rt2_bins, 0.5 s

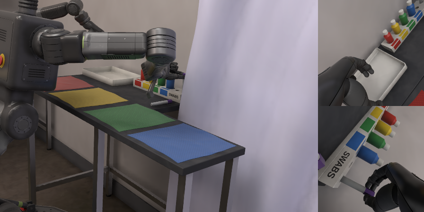R 656 -200 113, 92 -34 -18, 35 94 0, 12, tips 15 34 124, 23 61 125, 6 61 125, -10 43 56, -22 42 51. L 503 263 171, 0 -1 -100, -94 35 0, 62, tips 15 -8 124, 23 -85 126, 6 -86 125, -10 -40 66, -22 -39 59. Base. Camera -506 -1336 445, 65 71 -28, 75 -66 7

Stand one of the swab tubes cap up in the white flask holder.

0 128 128 126 128 128 128 255 128 126 129 128 129 128 128 130 129 128 128 128 128 128 128 128 128 128 128 128 128 90 128 128 128 128 128 128 128 128 128 128 128 128 128 128 128 128 128 128
